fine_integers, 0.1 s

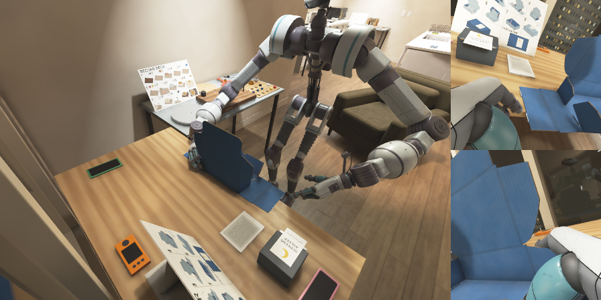R 761 -107 13, 6 85 -52, 93 15 35, 66, tips 44 20 152, 30 108 154, 6 105 154. L 579 322 46, -2 -79 -62, -99 -6 10, 84, tips 21 14 152, 22 -128 153, 9 -55 95. Base. Camera 1297 519 751, -58 -54 -62, -70 71 4
76120,-10666,1271,-13555,-19414,-11459,6600,4430,2017,15163,2999,10799,15426,578,10517,15430,57930,32214,4573,17462,-15706,7458,8431,2121,1368,15186,2200,-12751,15349,865,-5455,9549,0,0,0

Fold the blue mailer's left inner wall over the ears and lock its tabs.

76027,-10149,-443,-13674,-19745,-11627,7614,2147,855,15316,2990,10427,15453,582,10540,15434,58137,31971,2475,17461,-15688,7439,8492,2127,1381,15200,2205,-12989,15252,884,-5451,9331,-5,3,1
